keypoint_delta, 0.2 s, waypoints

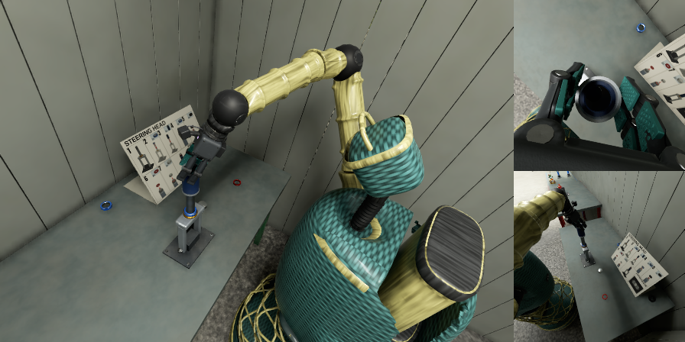R -107 499 535, -41 91 -5, -10 1 100, 51. Camera 887, 12 65 75, 98 -18 0

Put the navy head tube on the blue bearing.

R500560500500500510500500490
